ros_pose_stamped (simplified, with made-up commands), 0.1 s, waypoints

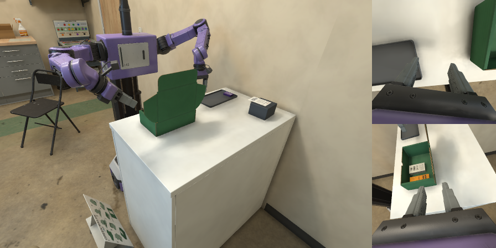R 643 -263 1117, 0 76 -65, 100 0 0, 36. L 511 217 1015, 9 -2 -100, -26 -96 -1, 65. Base. Camera 1309 -523 1442, -66 54 -52, 61 79 4
right_pose: {position: {x: 0.6425, y: -0.2634, z: 1.1169}, orientation: {x: -0.643, y: -0.642, z: -0.294, w: 0.296}}
right_gripper: {position: 0.0364}
left_pose: {position: {x: 0.5107, y: 0.2173, z: 1.0151}, orientation: {x: 0.990, y: -0.133, z: 0.046, w: 0.002}}
left_gripper: {position: 0.0652}
base: {forward: 0.0000, left: 0.0000, turn_left: 0.000}

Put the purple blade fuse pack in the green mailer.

right_pose: {position: {x: 0.6424, y: -0.2634, z: 1.1159}, orientation: {x: -0.645, y: -0.641, z: -0.296, w: 0.293}}
left_pose: {position: {x: 0.5063, y: 0.3078, z: 1.0082}, orientation: {x: 0.955, y: -0.296, z: 0.032, w: -0.001}}
